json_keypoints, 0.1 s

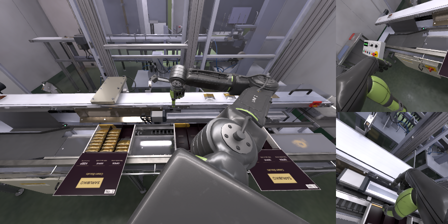R 314 -496 208, -5 11 -99, 44 -89 -12, 29, tips 15 16 124, 15 78 125, 6 43 74, -10 40 67, -21 39 59. L 449 253 360, 0 0 -100, -100 0 0, 96, tips 15 12 123, 21 -106 124, 4 -106 125, -13 -107 122, -28 -104 102. Base. Head -56 45. Camera 66 -68 624, 40 -59 -71, -83 -56 0
{"right": {"points": [319.8, -509.1, 326.8, 303.0, -474.3, 210.5, 324.9, -518.2, 204.7], "thumb": [14.5, 16.1, 124.2], "index": [14.9, 77.5, 125.3], "middle": [6.4, 43.4, 74.4], "ring": [-10.0, 40.0, 66.5], "little": [-21.3, 39.1, 59.3]}, "left": {"points": [449.3, 253.1, 480.0, 391.1, 253.0, 360.1, 507.1, 252.9, 359.9], "thumb": [15.1, 12.0, 123.1], "index": [21.1, -105.7, 124.2], "middle": [4.0, -106.2, 125.3], "ring": [-12.5, -106.9, 121.5], "little": [-28.1, -104.4, 102.2]}, "base": [0.0, 0.0, 0.000], "head": [-0.976, 0.785]}

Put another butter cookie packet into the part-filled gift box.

{"right": {"points": [282.6, -556.8, 322.9, 273.2, -522.2, 205.8, 282.0, -570.4, 201.2], "thumb": [14.6, 16.1, 124.2], "index": [14.9, 77.2, 125.3], "middle": [6.4, 43.4, 74.6], "ring": [-10.1, 40.0, 66.7], "little": [-21.0, 39.1, 59.2]}, "left": {"points": [449.4, 253.0, 480.0, 391.2, 252.9, 360.2, 507.2, 252.8, 359.9]}, "base": [0.1, 0.0, 0.000], "head": [-0.973, 0.785]}
